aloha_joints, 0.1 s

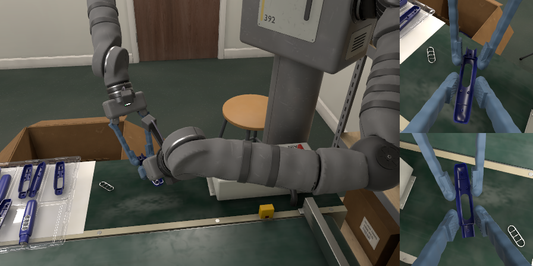R joints 99 41 -130 106 -79 31 -41, 507 -106 93, 9 52 -85, 98 -18 0, 24. L joints 51 24 -63 84 -111 77 -78, 518 -54 92, -13 -71 -69, -98 17 0, 24. Camera 866 485 657, -56 -59 -58, -73 69 1
[0.889, 0.415, -1.094, 1.474, -1.935, 1.350, -1.365, 0.20, 1.731, 0.724, -2.264, 1.846, -1.387, 0.534, -0.714, 0.20]

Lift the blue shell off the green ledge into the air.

[0.890, 0.415, -1.094, 1.474, -1.934, 1.351, -1.365, 0.18, 1.731, 0.723, -2.264, 1.846, -1.387, 0.534, -0.714, 0.31]
